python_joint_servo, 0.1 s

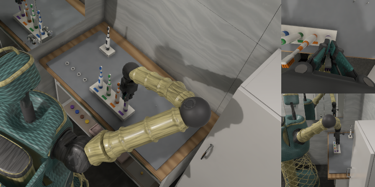R joints 145 44 34 134 111 58 -88, 530 -207 178, 1 0 -100, -46 -89 0, 4. Torso joints 576. Base. Camera -406 -568 1688, 54 17 -82, 47 -88 13
arm.servo_j([2.539, 0.761, 0.587, 2.331, 1.946, 1.016, -1.540])
arm.gripper.move(0.004)
torso.move(0.576)
base.move(0.000, 0.000, 0.000)

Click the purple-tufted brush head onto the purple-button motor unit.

arm.servo_j([2.538, 0.764, 0.585, 2.332, 1.946, 1.016, -1.543])
arm.gripper.move(0.000)
torso.move(0.575)
